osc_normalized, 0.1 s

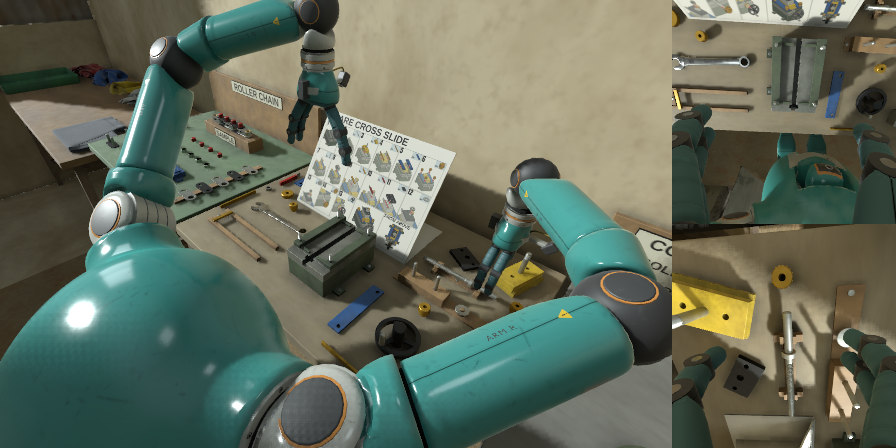R 617 -225 931, 7 0 -100, -100 0 -7, 110, tips 0 -64 146, 12 63 147, -12 63 147. L 428 133 1162, 0 0 -100, 0 -100 0, 126, tips 0 75 145, 12 -74 147, -12 -74 147. Base. Camera -12 -332 1453, 58 54 -61, 69 -72 2

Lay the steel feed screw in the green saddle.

[0.001, 0.001, -0.020, 0.000, 0.000, 0.000, -0.51, 0.000, 0.013, 0.002, 0.000, -0.027, 0.002, 0.000, -0.027, 0.002, -0.009, 0.125, -0.122, 0.000, 0.000, 0.000, -1.00, 0.000, 0.000, 0.000, 0.000, 0.000, 0.000, 0.000, 0.000, 0.000, 0.000, 0.000, 0.000]
